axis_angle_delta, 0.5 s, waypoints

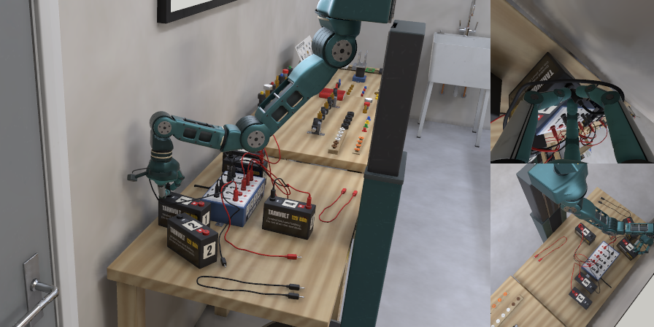R 504 196 126, 11 -56 -82, 15 -81 57, 11, tips 0 -11 151, 14 8 153, -13 7 152. Base. Camera -135 1632 888, 25 -89 -39, -95 -29 6

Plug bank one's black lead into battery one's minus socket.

position: 0.2 -0.8 3.0; rotation: 0.98 0.21 0.00 20.3; gripper: 2.5; thumb: 0.0 -0.9 0.2; index: 0.5 0.3 0.0; middle: -0.5 0.3 0.1
base: 0.0 0.0 0.0
